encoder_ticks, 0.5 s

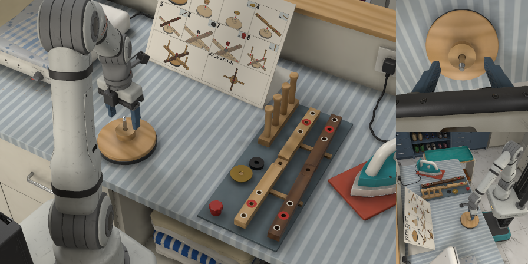R joints -32 15 125 0 40 30, 406 219 96, 1 0 -100, 4 -100 0, 71. Torso joints 510. Camera -427 -718 1261, 55 45 -70, 62 -78 -2
1680,2217,3469,2047,2501,2391,71,510

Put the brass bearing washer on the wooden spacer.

1819,2166,3488,2049,2536,2272,71,510
